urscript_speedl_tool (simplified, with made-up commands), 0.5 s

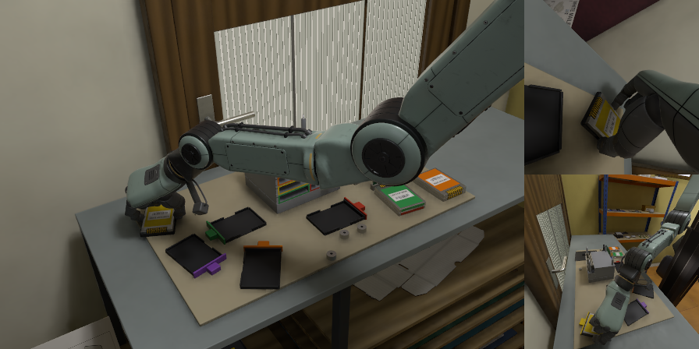R -254 629 858, -3 89 46, -100 -2 -3, 38, tips 17 18 148, 20 97 150, 8 54 76, -14 51 67. Base. Camera 654, -3 53 85, 100 6 0

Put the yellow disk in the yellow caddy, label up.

speedl(in_tool([-0.009, -0.007, 0.004, 0.34, -0.02, 0.66]), a=5)
rq_move(202)
set_thumb([0.000, 0.000, 0.000])
set_index([0.000, 0.000, 0.000])
set_middle([0.000, 0.000, 0.000])
set_ring([0.000, 0.000, 0.000])
set_base([0.000, 0.000, 0.000])
